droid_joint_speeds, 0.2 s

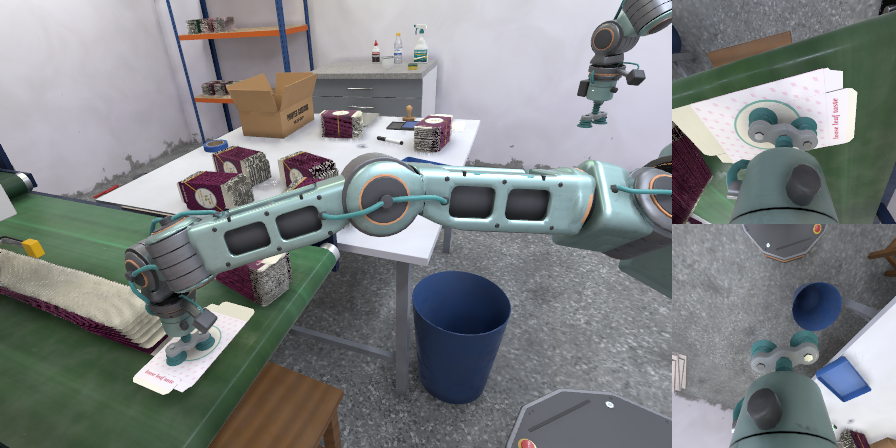R joints 148 21 61 115 62 -46 2, 425 -116 1033, 0 0 -100, 0 100 0, 40. L joints 129 65 -52 35 -40 -64 -21, 300 874 853, 2 2 -100, -26 97 2, 0. Torso joints 558. Camera -213 775 1343, 82 -28 -51, -36 -93 -8

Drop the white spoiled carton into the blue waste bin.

[0.00, 0.00, 0.00, 0.00, 0.00, 0.00, 0.00, 0.00, 0.21, -0.13, -0.40, 0.29, -0.20, 0.20, 0.09, 1.00, 0.000]
